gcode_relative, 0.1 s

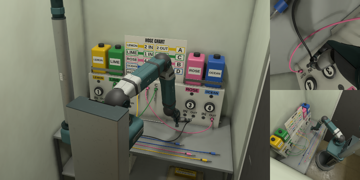R 653 -192 109, 60 -73 -33, 45 65 -62, 5, tips 15 30 125, 16 54 126, 7 45 63. Base. Camera -816 -519 1072, 80 39 -45, 45 -89 1

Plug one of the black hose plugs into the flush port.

G91 G1 X7.1 Y12.6 Z-1.7 A-2.1 B1.7 C3.2 S0.0
M100 (thumb) 0.3 1.9 -1.9
M100 (index) 0.9 -1.2 -1.0
